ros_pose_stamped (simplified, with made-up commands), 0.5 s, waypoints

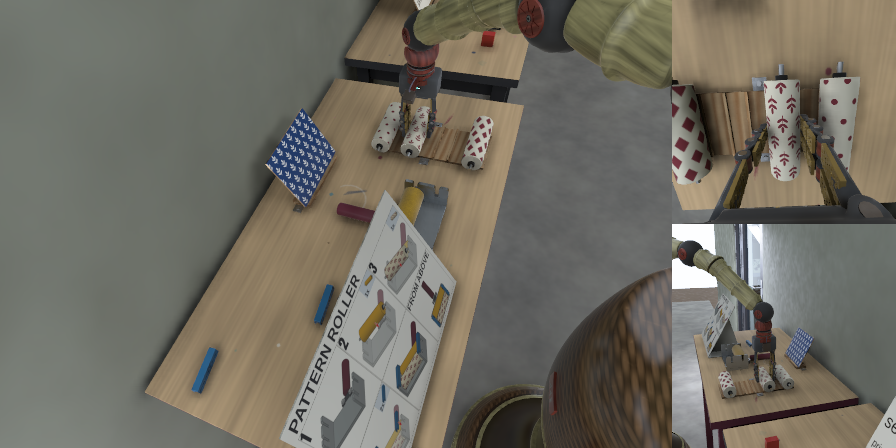R 515 -635 45, 1 0 -100, 99 -11 1, 49. Base. Camera 394 214 839, 26 -52 -81, -95 -27 -13
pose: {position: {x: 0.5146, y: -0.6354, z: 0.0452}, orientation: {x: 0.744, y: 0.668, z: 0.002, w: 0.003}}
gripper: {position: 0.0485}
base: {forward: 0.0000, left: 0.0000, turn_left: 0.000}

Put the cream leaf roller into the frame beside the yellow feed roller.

pose: {position: {x: 0.5110, y: -0.6232, z: 0.1212}, orientation: {x: 0.744, y: 0.668, z: 0.005, w: 0.007}}
gripper: {position: 0.0403}
